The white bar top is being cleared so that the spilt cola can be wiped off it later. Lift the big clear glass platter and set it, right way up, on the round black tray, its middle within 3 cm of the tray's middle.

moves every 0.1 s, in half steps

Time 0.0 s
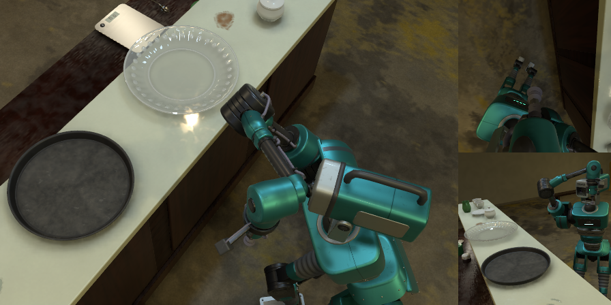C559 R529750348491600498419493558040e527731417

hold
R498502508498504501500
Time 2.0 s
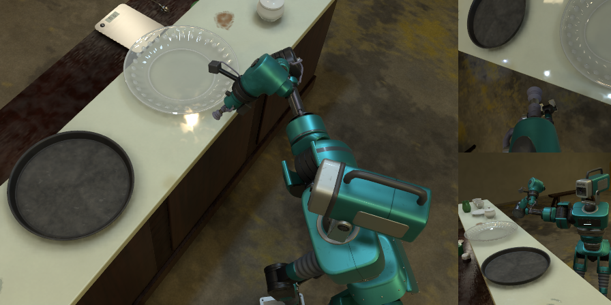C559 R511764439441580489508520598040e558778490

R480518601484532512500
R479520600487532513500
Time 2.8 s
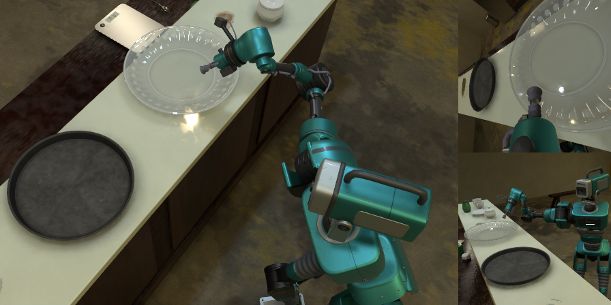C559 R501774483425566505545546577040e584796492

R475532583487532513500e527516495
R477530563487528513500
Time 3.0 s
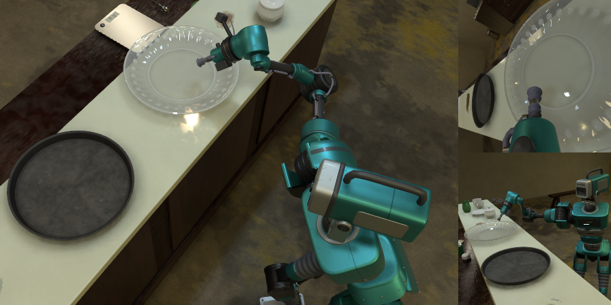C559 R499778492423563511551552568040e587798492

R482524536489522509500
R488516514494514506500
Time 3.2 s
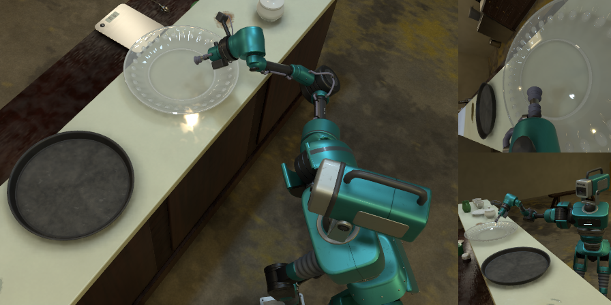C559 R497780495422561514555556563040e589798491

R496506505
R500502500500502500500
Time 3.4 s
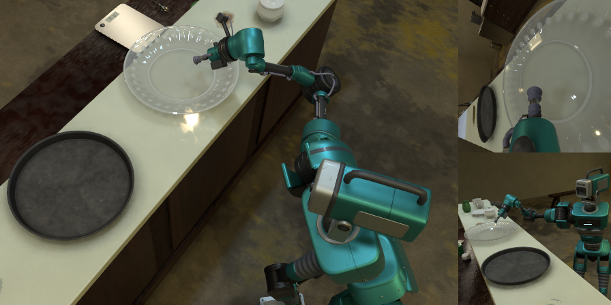C559 R497781495421560515555556562040e589798491

hold
hold
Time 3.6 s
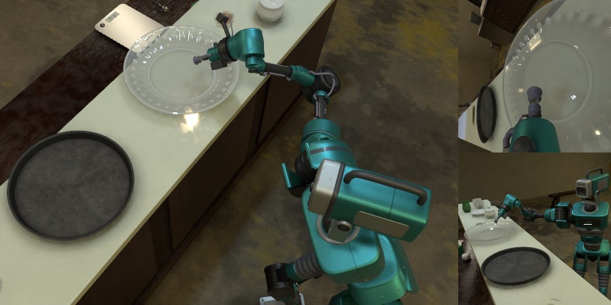C559 R497781495422560515555556561040e589798491

R497502499498500492500
R493508500495500480500
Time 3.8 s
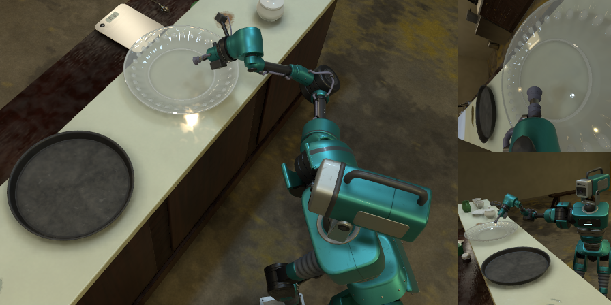C559 R496781495425564514558555561040e588798491

R490516499495500473500
R488520500496500470500
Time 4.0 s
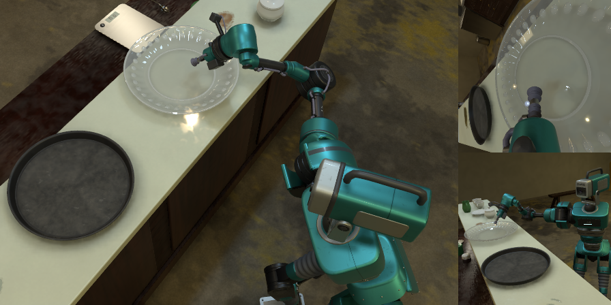C559 R495783495432572513563549560040e585795492

R487524501495500468500
R482530501495500468500
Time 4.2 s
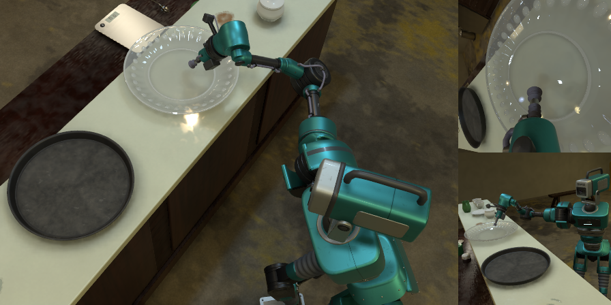C559 R493786495441580511569542559040e581792493

R482532501494500471500
R484530500494500471500
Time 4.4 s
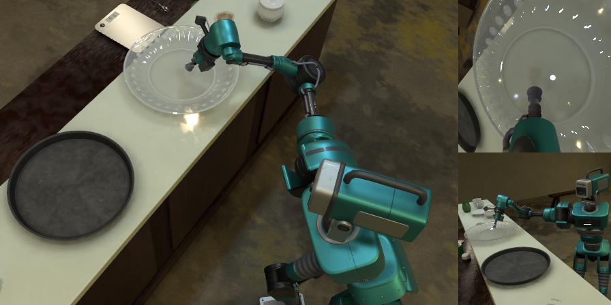C559 R491790495451586509573536558040e576790493

R487526501496500470500
R487524501495500468460
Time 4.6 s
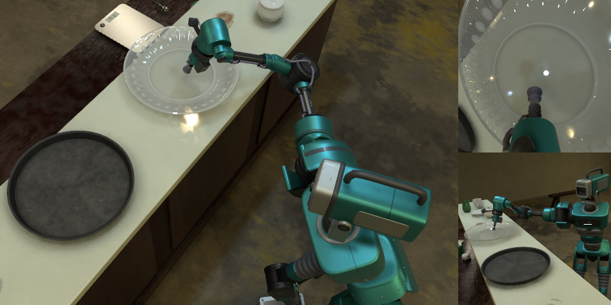C559 R490792495461592507577528557040e572788493

R488522503495500477500
R488520503
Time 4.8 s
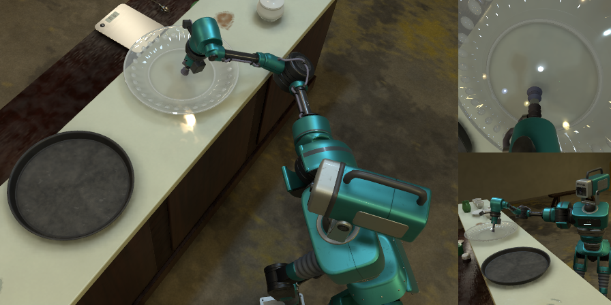C559 R488795495468595506579523557000e567786492

R488520503
R488522503
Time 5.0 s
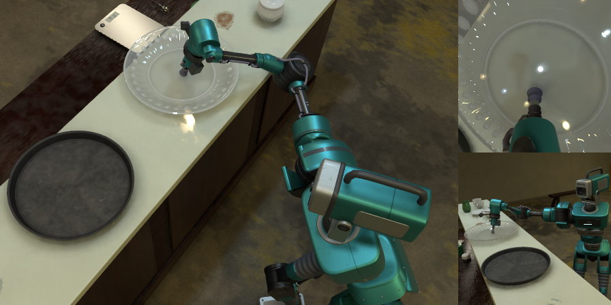C559 R487797496468595506579523557000e567786492

R489516502
hold
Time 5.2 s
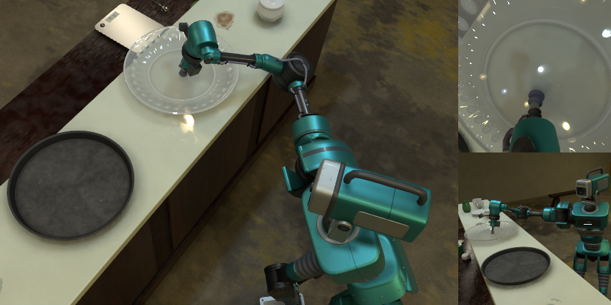C559 R486798496468595506579523557000e567786492

R498506501
hold
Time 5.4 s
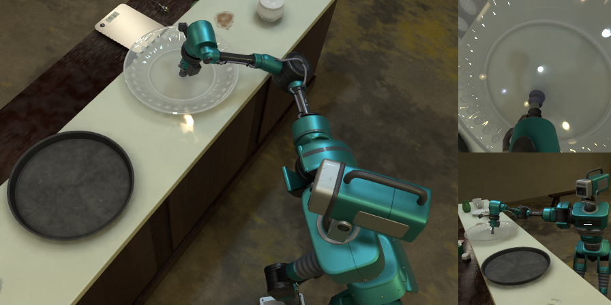C559 R486798496468595506579523557000e566786492

hold
R500500500
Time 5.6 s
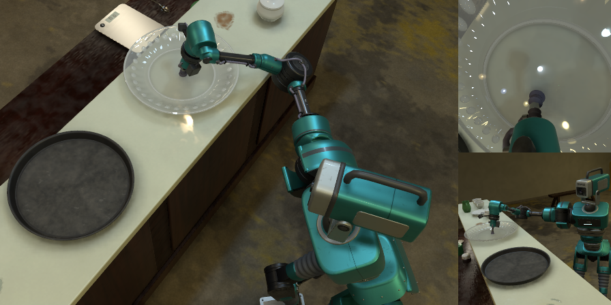C559 R486798496469595506579522557000e566786492

R500494500
R500484500
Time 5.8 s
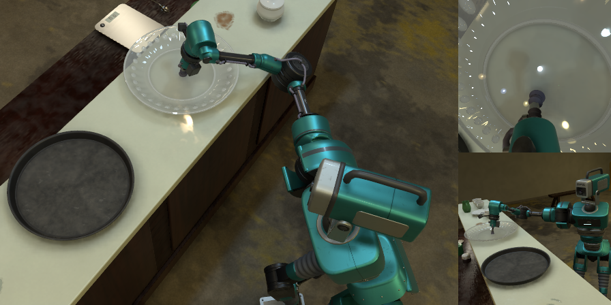C559 R486798496469595506579522557000e566786492

R502472499
R502458499
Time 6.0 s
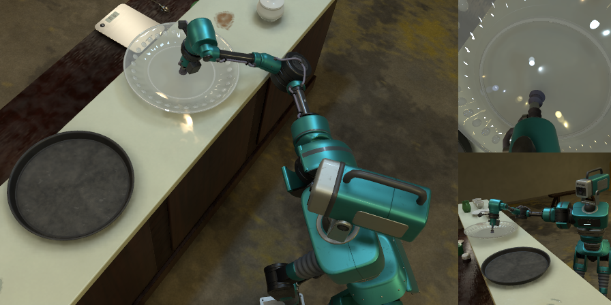C559 R486795496468595506579523557000e565786492

R502446499
R502442499
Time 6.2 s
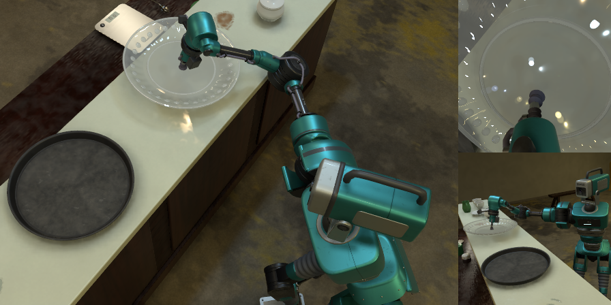C559 R486789496468595506579523557000e563785491

R502452499
R502470499
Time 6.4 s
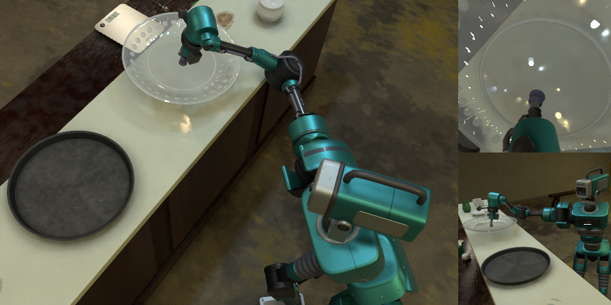C559 R486785496468595506579523557000e561784491

hold
hold
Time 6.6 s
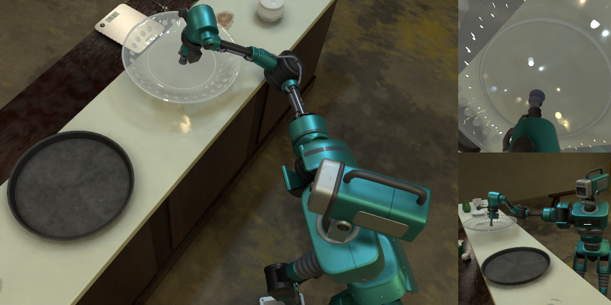C559 R486785496468595506579523557000e560783491

R499494498
R494492490
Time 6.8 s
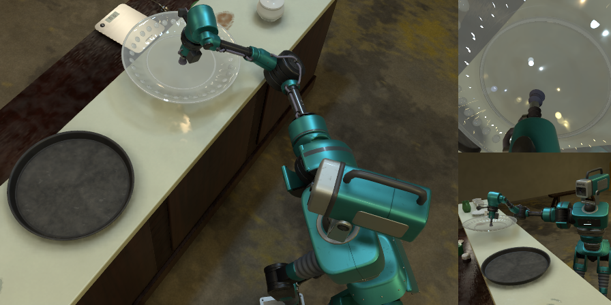C559 R486784496468595506579523557000e560783491

R489490478
R481486465501498502500
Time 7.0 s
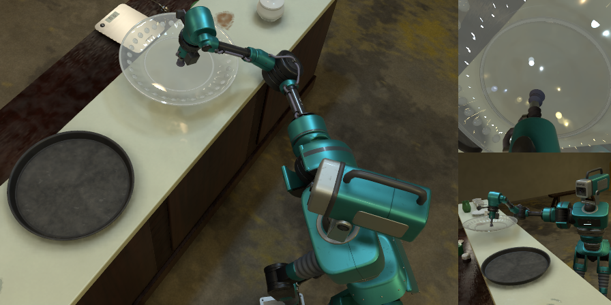C559 R484784493468595506579523557000e559783490

R470484450501496502500
R457482433500492500500
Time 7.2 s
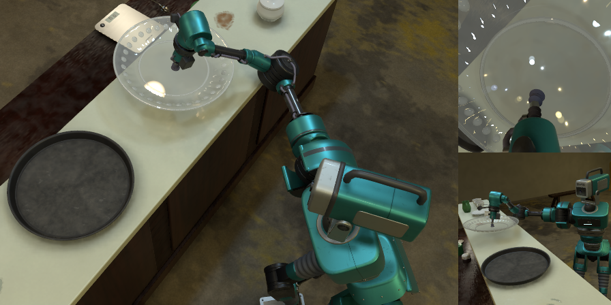C559 R480783487468595506578523558000e555782489

R449482419500490500500e450476476
R444484412501492502500e447472474
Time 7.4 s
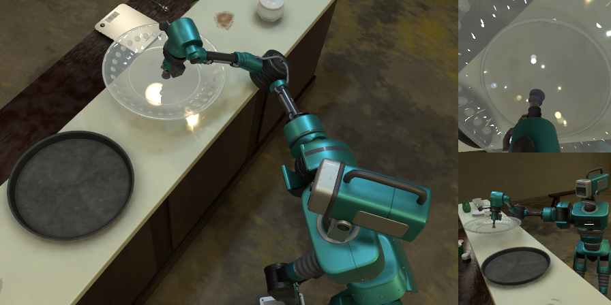C559 R474781478468595505576523561000e549779487

R442484409501492502500
R441488407500492500500
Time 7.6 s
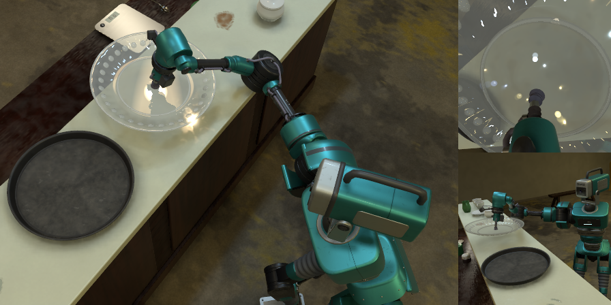C559 R467780468468595504574522563000e543776483

R441490407499492503500
R442492409500490504500
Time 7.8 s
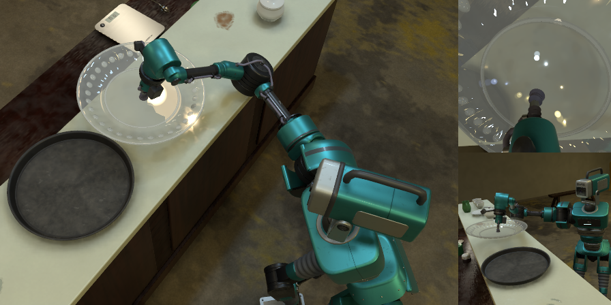C559 R460780457467594503572523565000e536774479

R444494408500490504500
R444498408500492504500
